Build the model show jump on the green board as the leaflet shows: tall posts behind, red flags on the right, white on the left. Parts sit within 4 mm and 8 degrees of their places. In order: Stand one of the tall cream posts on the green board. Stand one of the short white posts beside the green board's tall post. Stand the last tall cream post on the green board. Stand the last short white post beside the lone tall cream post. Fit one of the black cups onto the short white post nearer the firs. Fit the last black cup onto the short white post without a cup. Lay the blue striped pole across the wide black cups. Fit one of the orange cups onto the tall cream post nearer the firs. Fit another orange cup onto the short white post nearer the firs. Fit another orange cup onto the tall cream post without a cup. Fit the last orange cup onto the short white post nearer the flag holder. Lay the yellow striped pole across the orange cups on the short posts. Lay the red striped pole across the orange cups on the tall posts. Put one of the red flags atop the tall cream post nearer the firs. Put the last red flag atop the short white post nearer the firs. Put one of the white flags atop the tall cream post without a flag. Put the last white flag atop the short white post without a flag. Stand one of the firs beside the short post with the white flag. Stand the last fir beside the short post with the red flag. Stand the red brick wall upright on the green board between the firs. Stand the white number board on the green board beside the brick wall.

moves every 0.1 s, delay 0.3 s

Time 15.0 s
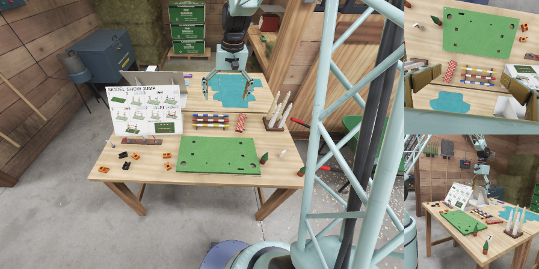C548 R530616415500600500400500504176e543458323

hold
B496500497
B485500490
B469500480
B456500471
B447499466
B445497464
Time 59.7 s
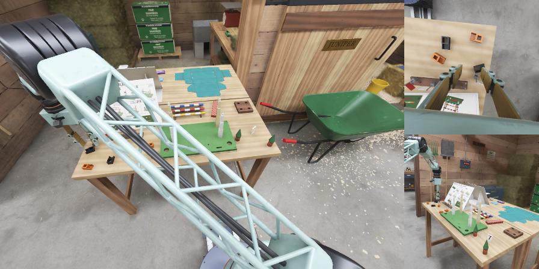C548 R344665384501600499402501480062e431532324

R493510501500491501500
R497507501
hold
R500499500
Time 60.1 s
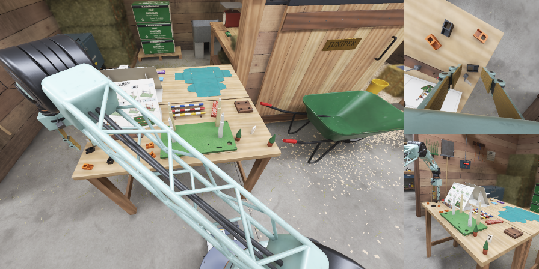C548 R338670384501600500412500452065e428539324

hold
hold
hold
hold
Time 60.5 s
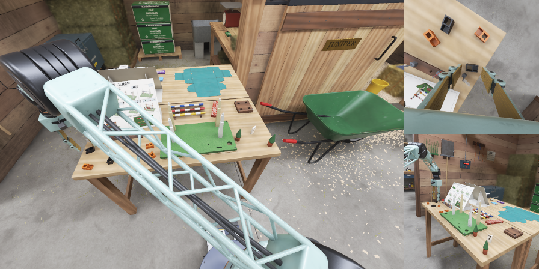C548 R337671384500600500412500452065e428539324

hold
R500506500
R500513500
R500519500
R500518500
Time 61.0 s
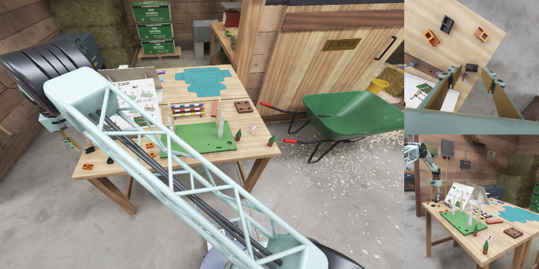C548 R337672384500600500412500452065e427539324

R499514500
R500511500500500500470
R500505500
hold
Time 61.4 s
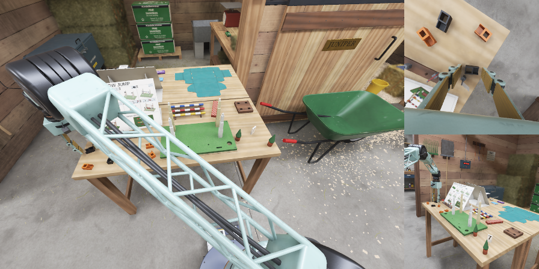C548 R337678384500600500412500452065e426543325

hold
hold
hold
R500499500
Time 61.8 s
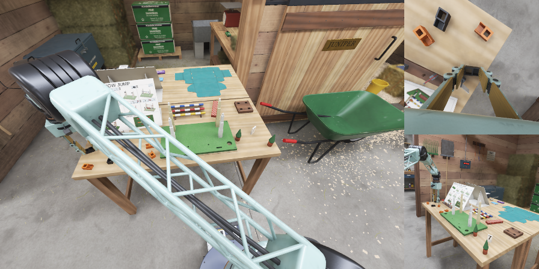C548 R337680384500600500412500452044e426544325

R500492500
R502483500
R511473501
R522467502
R538465502500501500500
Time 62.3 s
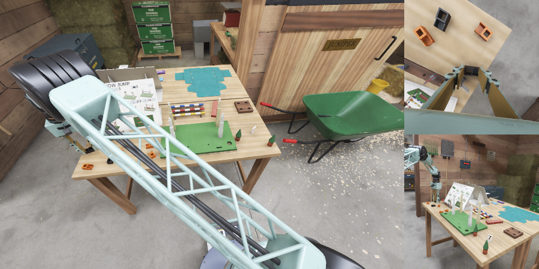C548 R337676384500600500412500452044e427542325

R550466501499502499500
R557469498499503498500
R559472496499503498500
R560476494499503498500
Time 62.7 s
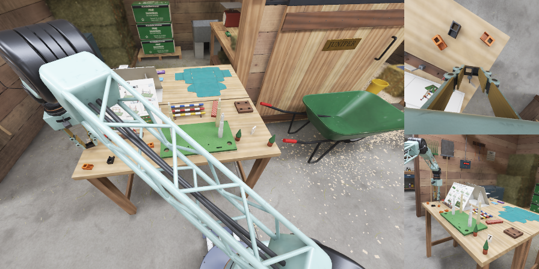C548 R352663384498600501412499453044e437521323

R560478493498503497500
R561480491498504497500
R561481490498504497500
R562482491499504497500
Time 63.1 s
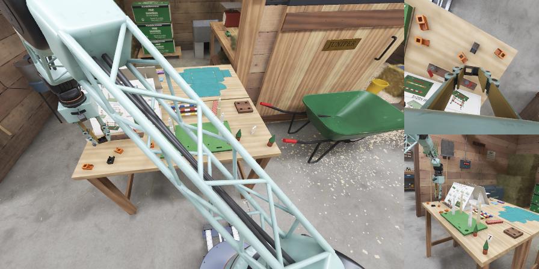C548 R377652382497600501410498457044e454498321

R562482492499504497500
R562483494498504497500
R562483496498504497500
R562485499499504497500
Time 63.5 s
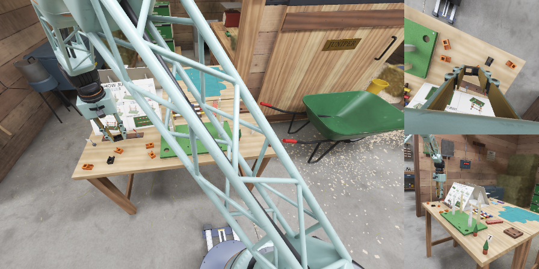C548 R400645379498600502407499462044e470482317

R563485503499504498500
R563485507499505498500
R562485511499505498500
R561487514499504497500
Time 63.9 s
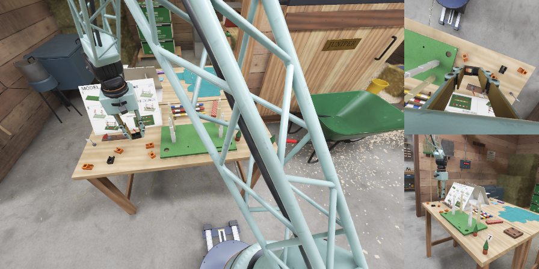C548 R429638378498600501405499468044e487470315

R561487518499504497500
R561488521499504497500
R560488523500504498500
R559489525500504498500
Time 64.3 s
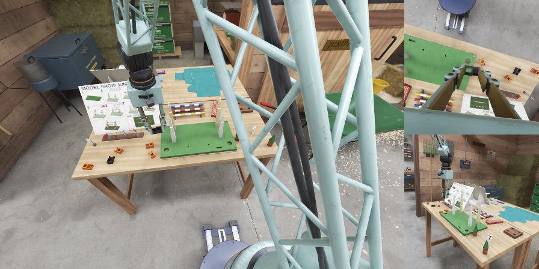C548 R455632383498600500403498475044e503462315

R559489526500504498500
R559490527500504497500
R560491526501504497500
R560491525501503498500
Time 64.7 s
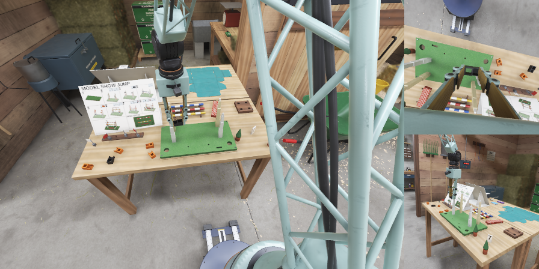C548 R480627392498600499402498480044e518459317

R560492522501503498500
R559494519
R555496515501502497500
R544500511
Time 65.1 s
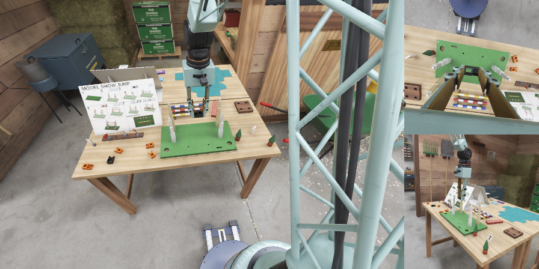C548 R502623401498600500401498484044e531458320

R531504507
R516508504500500498500
R506510502
R501507501
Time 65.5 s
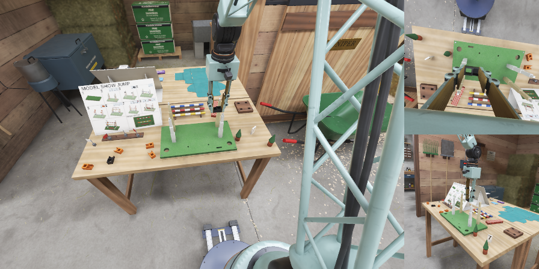C548 R524623407499600500401499487044e540458321

R500503501
hold
hold
R500503501
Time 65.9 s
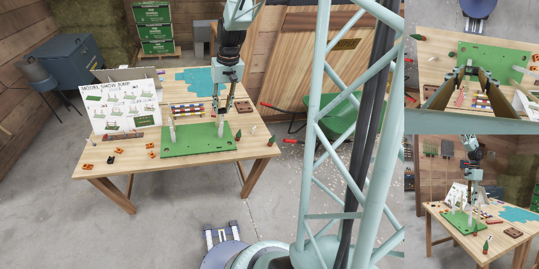C548 R526625407500600500401500487044e540459323

R500505501
R500510501
R500513500
R500518500
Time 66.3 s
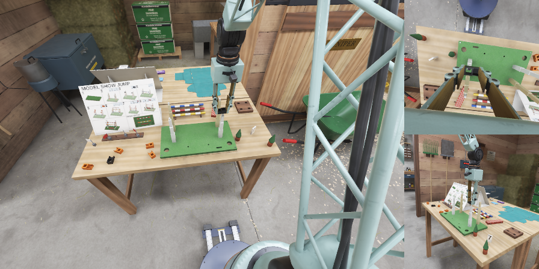C548 R526626407500600500401500487044e540459324

R500521500
R500521501
R500519500
R500515500
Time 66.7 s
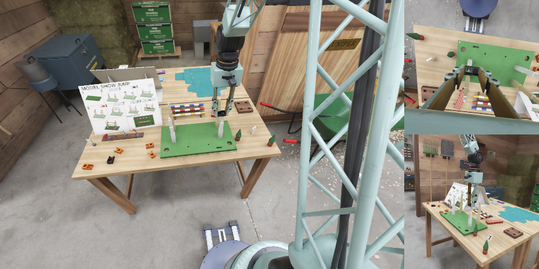C548 R526632407500600500401500487044e539462329

R500512499
R500509499
R500507500
R500506500
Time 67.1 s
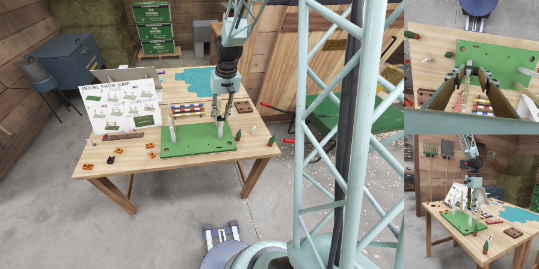C548 R526640408500600500401500487044e538465333

R500506500
R500507500
R500508501
R500513501
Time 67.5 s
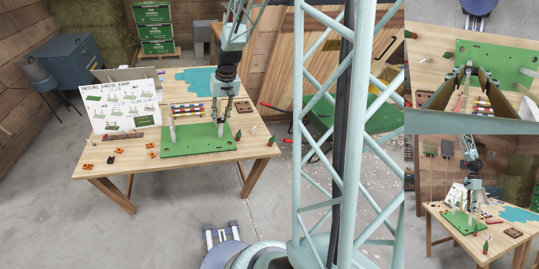C548 R526643407500600500401500487044e538467335

R500517500
R500521500
R500519500
R501516500
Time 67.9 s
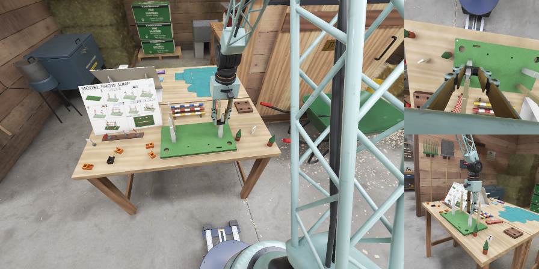C548 R526649408500600500401500487044e537469338

R501512499
R500509499
R500507500
R500504500
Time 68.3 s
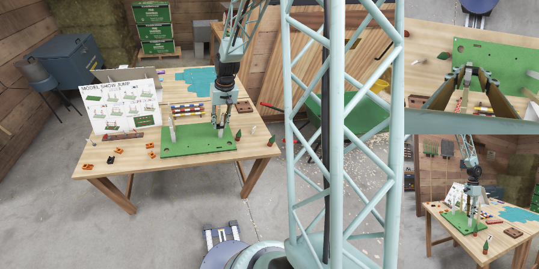C548 R526656408500600500401500487044e537473343

hold
hold
R500501500500500500516
hold
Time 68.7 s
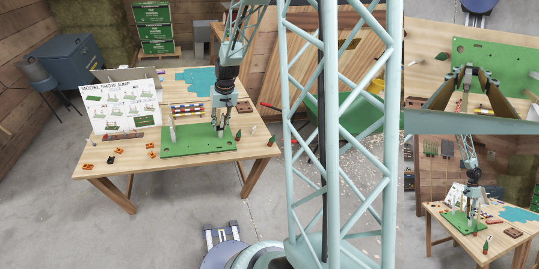C548 R526657407500600500401500487044e537474344

hold
hold
hold
hold
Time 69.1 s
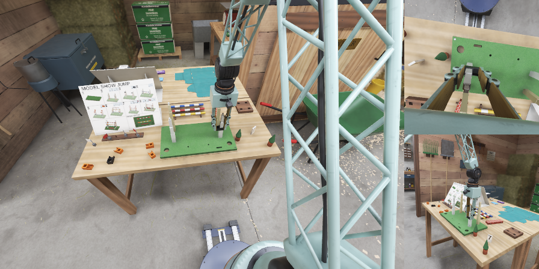C548 R526658407500600500401500487060e537474344

R500496500
R500488500
R500479500
R500472500
R500464500
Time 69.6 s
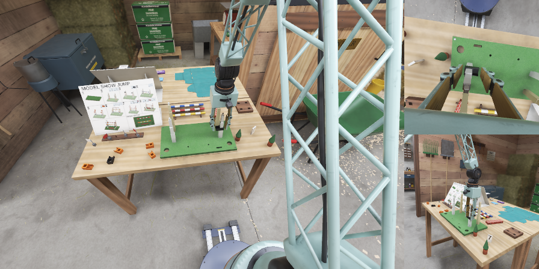C548 R526656407500600500401500487060e537473342

R500454500
R499445500
R498442500
R491447497
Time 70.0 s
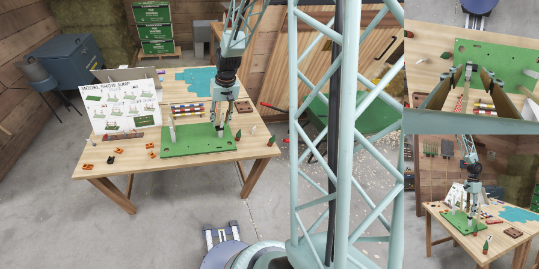C548 R526643407500600501401500487060e538465332

R480456495
R465468491
R451481487
R442492485
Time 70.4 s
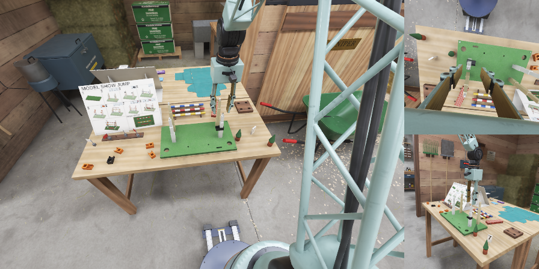C548 R523620407500600501401500487060e539456318

R438502484499500500500
R438508483499500501497
R438513483
R439516483499500502496
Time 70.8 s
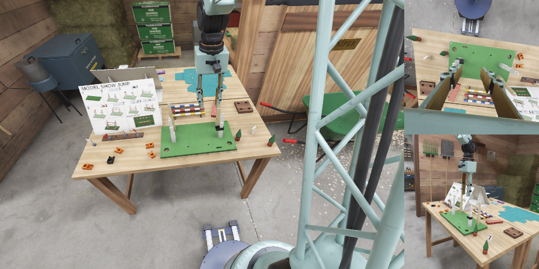C548 R500613400501600501401501487060e529454313

R438518483
R439520483
R440522484500501502500
R441524484500501502496
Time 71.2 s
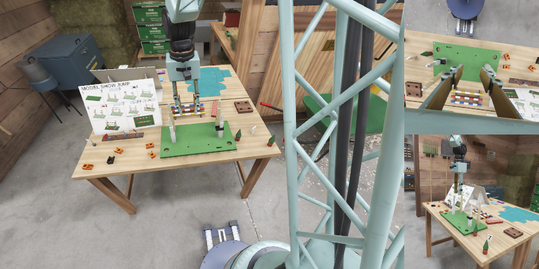C548 R477618394502600500401502487056e515458313

R441524484
R442525484
R442526484
R442528484500500502497
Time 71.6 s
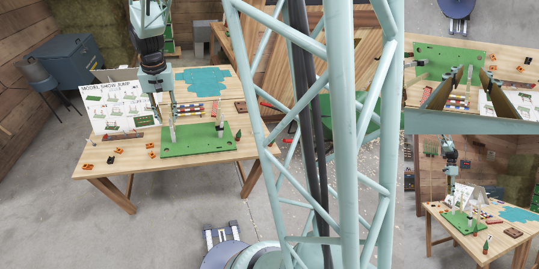C548 R453627387502600500401502488052e499464315

R442528484
R442529484
R443530484
R443531484
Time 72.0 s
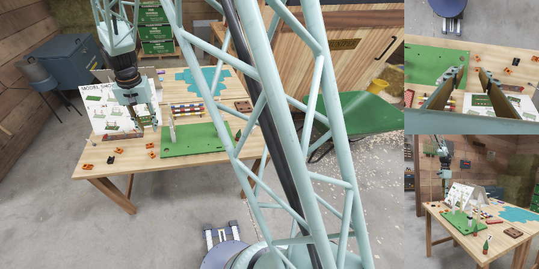C548 R429637381502600500401503488049e482473317

R444532485
R445533485500501503500
R445533485
R448533485
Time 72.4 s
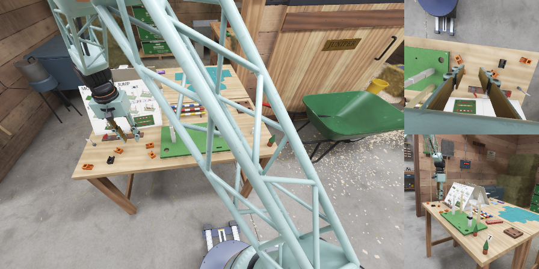C548 R405649374503600500401503488049e465485317

R453532487
R464529490
R476523493
R488515496
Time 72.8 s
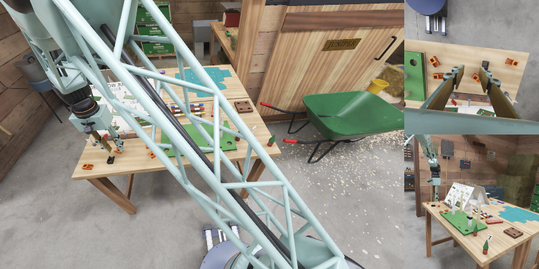C548 R383662368502600500401502489049e450499316

R495507499
hold
hold
R499500500
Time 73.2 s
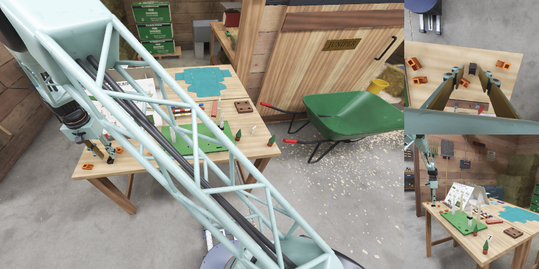C548 R374670366501600500401501489049e444505316

R499504500
R500510500500499500500
R500516500
R500518500
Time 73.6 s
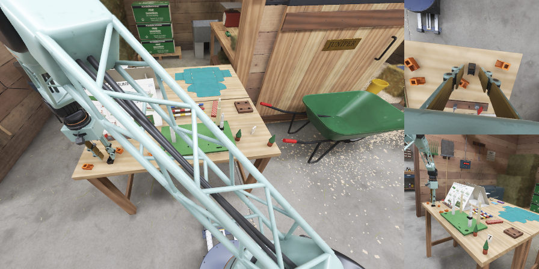C548 R374671366500600500401500489049e444505317

R500516500
R500513500
R500508500500500500467
hold
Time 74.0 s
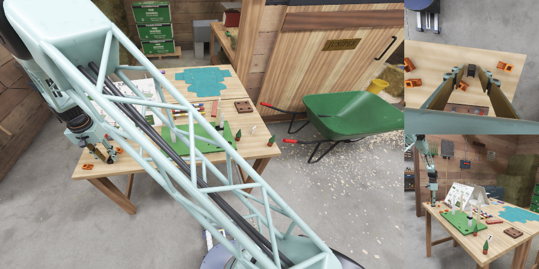C548 R374677366500600500401500488049e442509318

R500500500
hold
hold
hold
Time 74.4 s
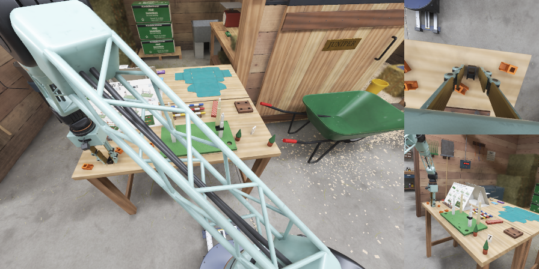C548 R374680366500600500401500488026e441510319

R500496500
R500488500
R506478502500502500500
R515472505500505500500
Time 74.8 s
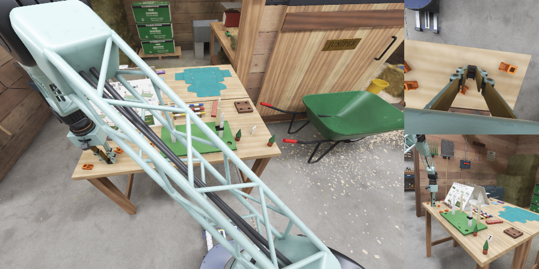C548 R374680366500600500401500488025e442510318

R526466510500509500500
R536462514499515500500
R542461516499521499500
R544463517499524499500
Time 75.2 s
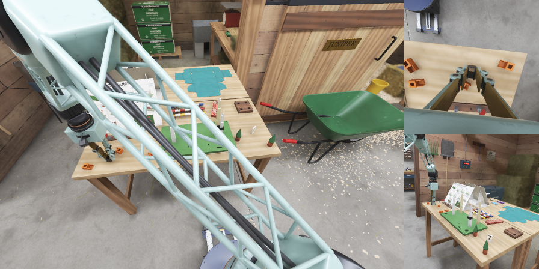C548 R378670367500600501400500493025e448501317

R543465517499526498500
R543467517499527498500
R542469516499528498500
R542470516500528498500
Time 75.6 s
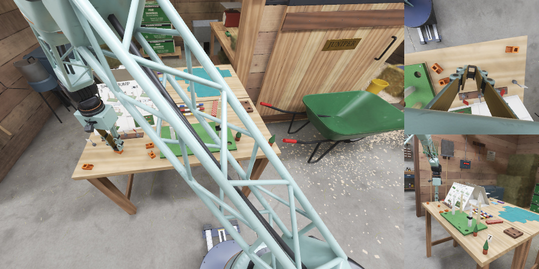C548 R396654374498600501403498524025e464487318

R543471516500528498500
R543472517499528498500
R544472517499528498500
R545473518499527498500
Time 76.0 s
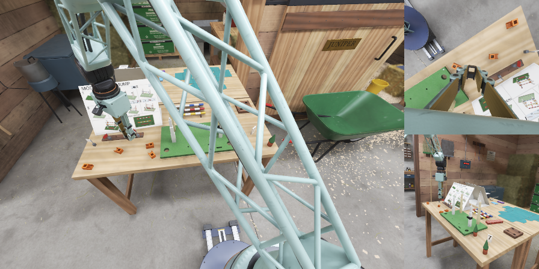C548 R416639381498600501424498565025e478476318

R547473519500527498500
R549474520500526498500
R550477519500523498500
R549482519500520498500
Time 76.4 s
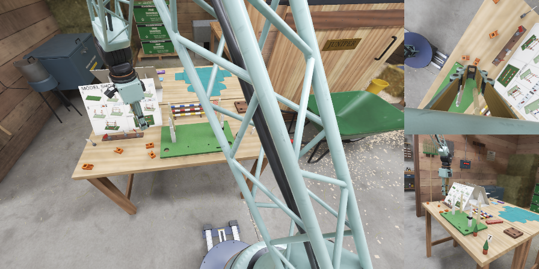C548 R432629388499600500451499587025e492468317

R542492517500515498500
R531504512500509498500
R519513507
R508515504
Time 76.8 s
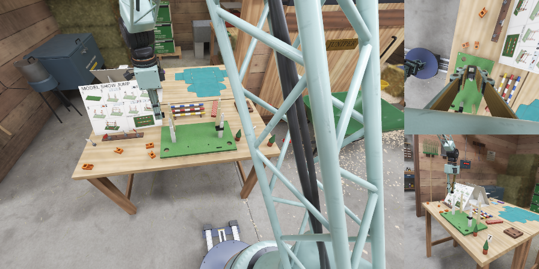C548 R452620396499600500481500598025e505463317

R502511502
hold
hold
hold
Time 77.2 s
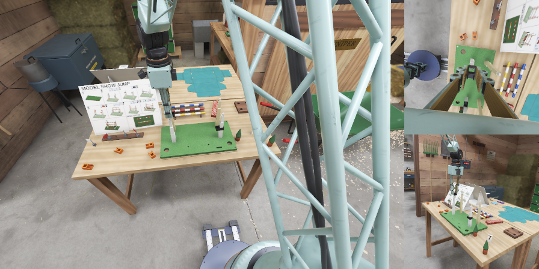C548 R459625398500600500486500599025e506465320

hold
R501503500500501500500
R501506499500502500500
R501510499
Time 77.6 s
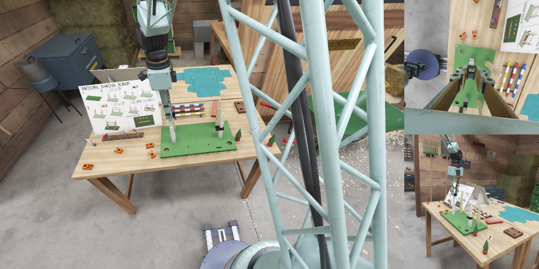C548 R459625398500600500486500599025e506465320

R500513500
R500518501
R500521500
R500521500
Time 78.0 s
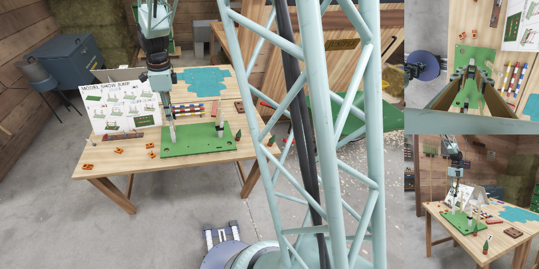C548 R460628398500600500488500599025e505466322

R500519500
R500515500
R500512500
R500509499
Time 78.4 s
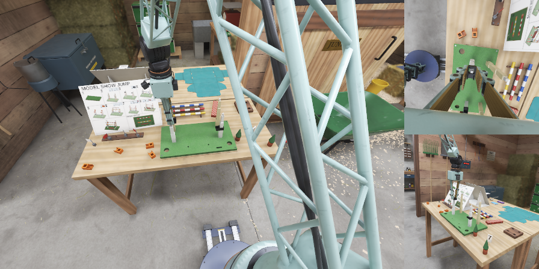C548 R460637398501600500488500599025e502470326

R500507500
R500506500
R500507500
R500507500
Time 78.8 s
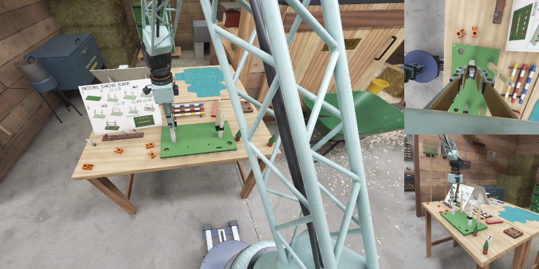C548 R460642398500600500488500599025e501472328

R500508500
R500512500
R500518500
R500520500
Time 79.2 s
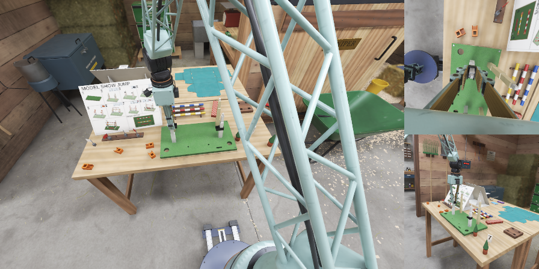C548 R460645398500600500488500599025e500473330

R500520500
R500515500
R500512500
R500509500
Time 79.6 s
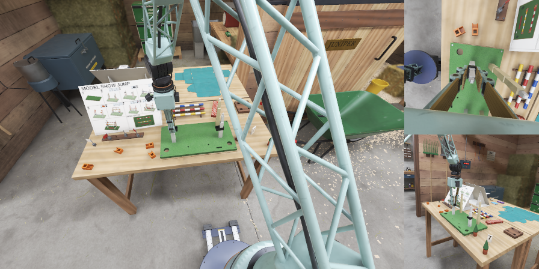C548 R460652398501600500488500599025e498477334

R500507500
R500504500
hold
hold
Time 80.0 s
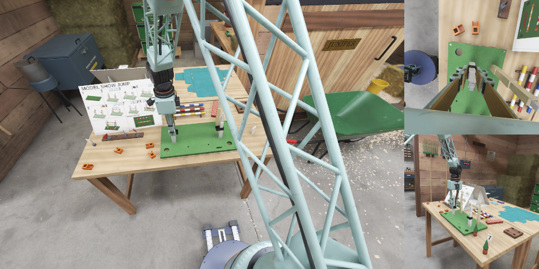C548 R460657398500600500488500599025e497479336

R500502500500500500516
hold
hold
hold
R501496500
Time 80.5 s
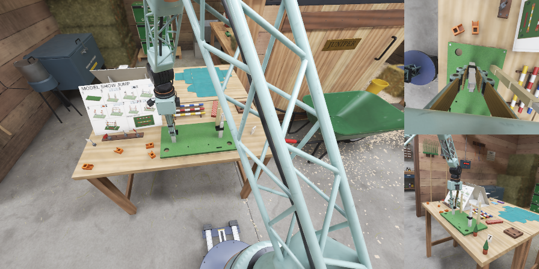C548 R460657398500600500488500599030e496480336

R500488500
R500480500
R500473500
R500466500
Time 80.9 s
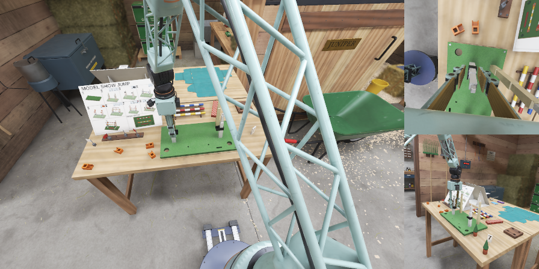C548 R460656398500600500488500599041e497479335

R500456500
R500447500
R500442501
R501445506
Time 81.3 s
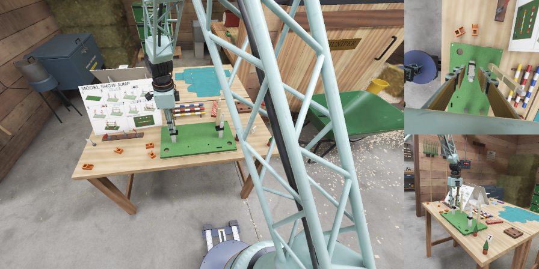C548 R460644398500600500488500599041e501471328

R502453516
R504467529
R506479543
R507493554499500500497
